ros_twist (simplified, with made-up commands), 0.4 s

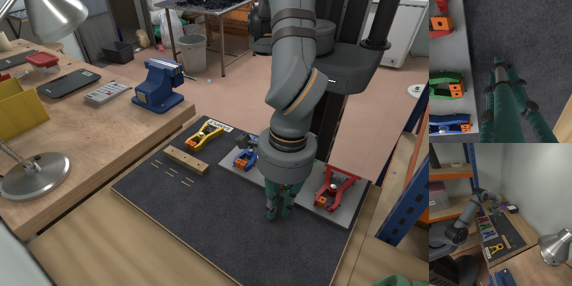R 564 146 37, 0 0 -100, 73 68 0, 21. Base. Camera 902 260 529, -59 -48 -65, -59 81 -7

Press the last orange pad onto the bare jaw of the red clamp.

twist: {linear: {x: -0.061, y: 0.079, z: 0.076}, angular: {x: 0.01, y: 0.00, z: -0.25}}
gripper: {position: 0.009}
cmd_vel: {linear: {x: 0.000, y: 0.000}, angular: {z: 0.000}}
